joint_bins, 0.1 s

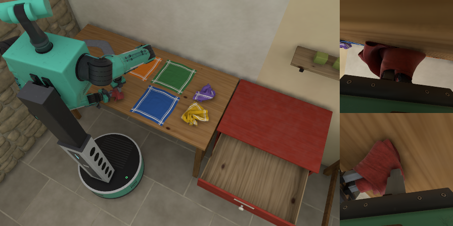R joints 62 12 -128 83 -115 45 -148, 402 -37 838, -8 5 -100, 84 -54 -9, 0. L joints -22 -3 -20 79 121 -11 44, 377 -11 831, 77 -50 -40, 54 84 -1, 8. Torso joints 938. Base. Camera -537 -849 2385, 48 20 -85, 34 -94 -4

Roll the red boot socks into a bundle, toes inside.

127 128 128 127 128 128 128 1 127 129 127 129 128 129 129 21 128 128 128 128
